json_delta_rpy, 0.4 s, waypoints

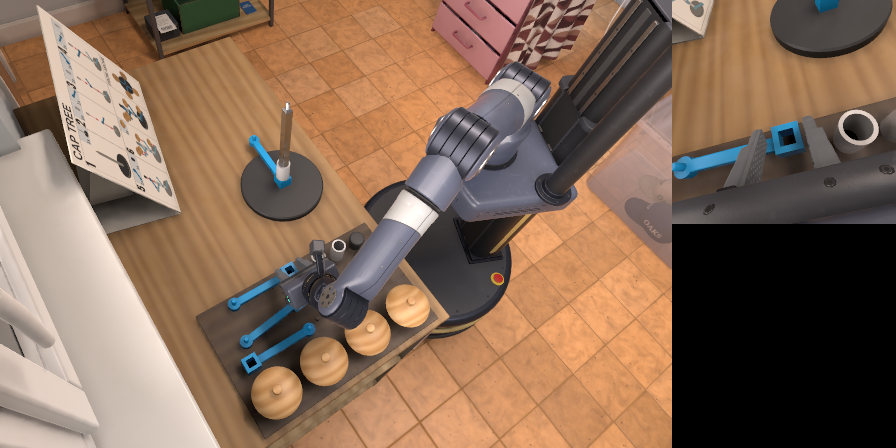R 590 242 49, 27 -66 -70, -92 -39 1, 41. Base. Camera 707 644 1005, -21 -45 -87, -97 20 13

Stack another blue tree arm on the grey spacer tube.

{"arm": {"position": {"x": 0.7, "y": -2.0, "z": -8.5}, "rotation": {"roll": 0.2, "pitch": 0.2, "yaw": 0.0}}, "base": {"forward": 0.0, "left": 0.1, "turn_left": 0.0}}
